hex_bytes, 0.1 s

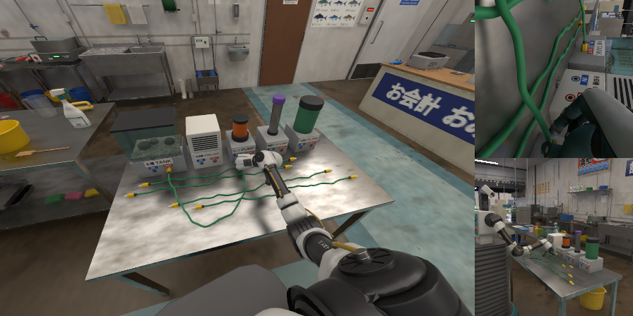R 20 618 599, -19 65 74, -97 0 -24, 0, tips 15 38 124, 16 57 126, 6 44 71, -10 41 62, -21 40 56. Base. Head -24 42. Camera 659, 1 69 72, 100 -1 0

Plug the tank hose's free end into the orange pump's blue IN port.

7D47FC818800800800FFF7EF7998397E88608408008008007FF8007ED800800800800800800800800
